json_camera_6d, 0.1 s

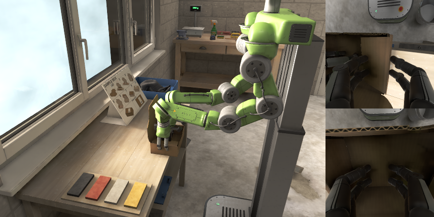R 27 166 1524, -13 88 45, -24 41 -88, 38, tips 18 -27 147, 18 28 147, -18 28 147, -18 -28 146. L 12 186 1385, 5 74 67, -22 66 -72, 49, tips 19 31 147, 18 -34 147, -18 -33 146, -18 31 147. Base. Camera 822, 0 -90 -43
{"right": {"position": [0.027, 0.166, 1.524], "rotation": [0.961, 0.226, -0.157, -0.240, 0.414, -0.878], "gripper": 0.038, "thumb": [0.018, -0.027, 0.147], "index": [0.018, 0.028, 0.147], "middle": [-0.018, 0.028, 0.147], "ring": [-0.018, -0.028, 0.146]}, "left": {"position": [0.012, 0.186, 1.385], "rotation": [0.974, 0.110, -0.196, -0.219, 0.659, -0.720], "gripper": 0.049, "thumb": [0.019, 0.031, 0.147], "index": [0.018, -0.034, 0.147], "middle": [-0.018, -0.033, 0.146], "ring": [-0.018, 0.031, 0.147]}, "base": [0.000, 0.000, 0.000]}

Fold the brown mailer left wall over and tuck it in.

{"right": {"position": [0.029, 0.177, 1.529], "rotation": [0.961, 0.228, -0.155, -0.240, 0.416, -0.877], "gripper": 0.061, "thumb": [0.017, -0.031, 0.148], "index": [0.018, 0.045, 0.149], "middle": [-0.018, 0.028, 0.147], "ring": [-0.018, -0.027, 0.146]}, "left": {"position": [0.011, 0.194, 1.387], "rotation": [0.975, 0.106, -0.198, -0.221, 0.607, -0.763], "gripper": 0.045, "thumb": [0.019, 0.031, 0.147], "index": [0.018, -0.031, 0.147], "middle": [-0.018, -0.030, 0.147], "ring": [-0.018, 0.027, 0.147]}, "base": [0.000, 0.000, 0.000]}
